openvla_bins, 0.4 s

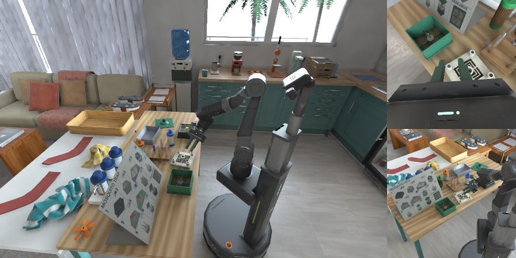R -27 125 1177, -51 86 -9, -73 -37 57, 29. Base. Camera 876, 0 -84 -55

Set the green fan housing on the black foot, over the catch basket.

134 161 72 129 82 97 68 128 128 128
